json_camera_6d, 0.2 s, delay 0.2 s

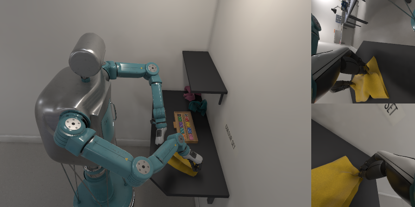R 212 353 1050, 4 81 59, 93 18 -31, 0, tips 14 46 124, 22 51 126, 3 50 127. L 60 278 1142, 44 80 40, 36 -57 74, 0, tips 9 -46 124, 22 -46 124, 3 -54 129. Base. Camera 961, 3 -79 -61
{"right": {"position": [0.212, 0.353, 1.050], "rotation": [0.357, -0.562, 0.746, 0.933, 0.177, -0.313], "gripper": 0.000, "thumb": [0.014, 0.046, 0.124], "index": [0.022, 0.051, 0.126], "middle": [0.003, 0.050, 0.127]}, "left": {"position": [0.060, 0.278, 1.142], "rotation": [-0.823, 0.187, 0.537, 0.356, -0.567, 0.743], "gripper": 0.000, "thumb": [0.009, -0.046, 0.124], "index": [0.022, -0.046, 0.124], "middle": [0.003, -0.054, 0.129]}, "base": [0.000, 0.000, 0.000]}

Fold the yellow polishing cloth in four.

{"right": {"position": [0.203, 0.375, 1.051], "rotation": [0.362, -0.563, 0.743, 0.931, 0.187, -0.313], "gripper": 0.000, "thumb": [0.021, 0.084, 0.100], "index": [0.017, 0.020, 0.108], "middle": [0.006, 0.033, 0.116]}, "left": {"position": [0.051, 0.298, 1.143], "rotation": [-0.822, 0.187, 0.537, 0.357, -0.566, 0.743], "gripper": 0.000, "thumb": [0.021, -0.088, 0.100], "index": [0.017, -0.020, 0.109], "middle": [0.006, -0.033, 0.116]}, "base": [0.000, 0.000, 0.000]}
